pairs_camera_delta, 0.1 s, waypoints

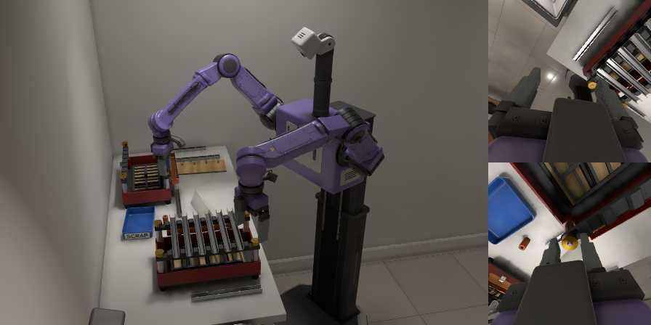R -314 30 1986, 1 89 46, 25 -45 86, 37. L 20 186 1404, 1 89 46, -59 -37 72, 94. Base. Camera 1975, -1 -89 -46

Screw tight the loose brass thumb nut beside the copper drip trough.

R: position x=+0 y=+0 z=+1 rotation rx=+0.0 ry=+0.2 rz=+0.1 grip=-3 | L: position x=+0 y=+0 z=+0 | base forward=+0 left=+0 turn_left=+0.0
